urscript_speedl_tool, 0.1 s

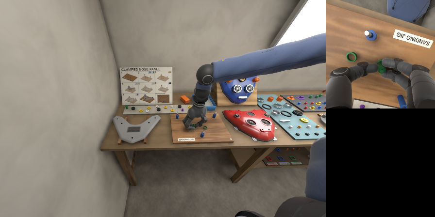R 194 569 501, 0 100 -1, -97 0 -23, 6, tips 0 -16 159, 15 12 159, -15 12 160. Base. Camera 599, 0 64 77, 100 0 0

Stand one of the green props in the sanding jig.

speedl(in_tool([0.000, 0.000, 0.000, 0.00, 0.00, 0.00]), a=5)
rq_move(244)
set_thumb([0.000, -0.022, 0.002])
set_index([0.000, 0.021, 0.003])
set_middle([0.000, 0.022, 0.005])
set_base([0.000, 0.000, 0.00])
